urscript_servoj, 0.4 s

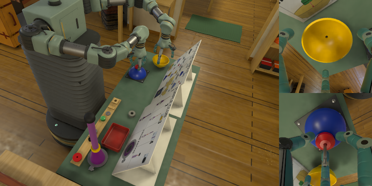R joints 82 -9 -86 73 -137 114 104, 466 143 79, 0 -1 -100, -50 86 -1, 48, tips 0 -32 147, 28 16 147, -27 15 146. L joints 95 42 -106 78 -112 94 -82, 577 304 84, 0 0 -100, 0 -100 0, 133, tips 0 75 146, 64 -37 147, -64 -37 147. Torso joints 291. Base. Camera 810 -808 915, -21 64 -74, 92 38 7
servoj([1.4292, -0.1600, -1.4932, 1.2795, -2.3982, 1.9950, 1.8138]) # right
rq_move(170) # right
set_thumb([0.000, -0.032, 0.147]) # right
set_index([0.028, 0.016, 0.147]) # right
set_middle([-0.027, 0.015, 0.146]) # right
servoj([1.6607, 0.7255, -1.8424, 1.3680, -1.9570, 1.6429, -1.4390]) # left
rq_move(17) # left
set_thumb([0.000, 0.075, 0.146]) # left
set_index([0.064, -0.037, 0.147]) # left
set_middle([-0.064, -0.037, 0.147]) # left
set_torso([0.291])
set_base([0.000, 0.000, 0.0000])

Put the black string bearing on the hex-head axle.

servoj([1.4535, -0.1261, -1.4816, 1.3206, -2.3867, 2.0202, 1.8289]) # right
rq_move(168) # right
set_index([0.027, 0.015, 0.147]) # right
rq_move(16) # left
set_index([0.065, -0.037, 0.147]) # left
set_middle([-0.065, -0.037, 0.147]) # left
set_base([0.000, 0.000, -0.0001])
